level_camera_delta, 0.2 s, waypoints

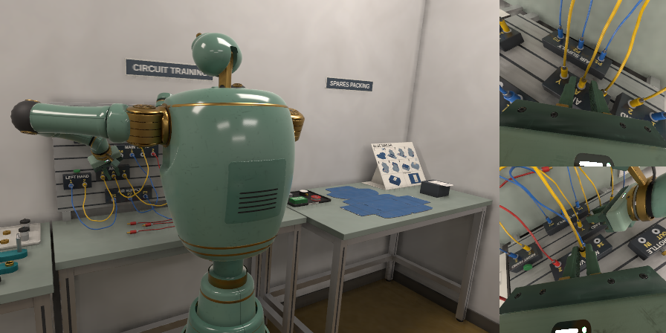R -422 207 1345, -55 78 28, -79 -39 -48, 12. L -538 333 1344, 3 79 62, -80 39 -46, 26. Base. Camera 523, 1 20 98, 100 -5 0

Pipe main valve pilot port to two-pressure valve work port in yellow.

R489503494500500500488 L506482473499500499500
